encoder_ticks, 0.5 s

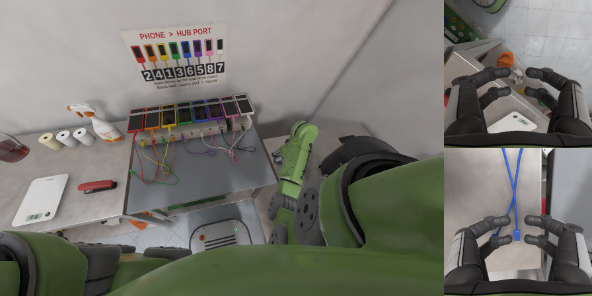R joints 34 -18 50 77 126 140 9, 387 -406 20, 0 -1 -100, 12 99 -1, 19, tips 18 -18 131, 18 17 130, -18 18 130, -18 -18 130. L joints 75 -31 86 56 123 144 3, 175 555 103, 0 0 -100, -71 71 0, 21, tips 18 18 131, 18 -18 130, -18 -19 130, -18 19 131. Torso joints 703. Base. Camera 98 -13 735, 52 -11 -85, -20 -98 0
2436,1849,2614,2923,3483,3638,2149,19,18,-18,131,18,17,130,-18,18,130,-18,-18,130,2904,1692,3030,2687,3446,3690,2079,21,18,18,131,18,-18,130,-18,-19,130,-18,19,131,703,0,0,2048

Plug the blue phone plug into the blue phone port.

2423,1888,2545,2918,3527,3574,2232,19,18,-18,131,18,18,131,-18,17,130,-18,-18,130,2904,1692,3030,2688,3446,3690,2079,20,18,18,130,18,-18,130,-18,-19,130,-18,19,131,703,0,0,2048
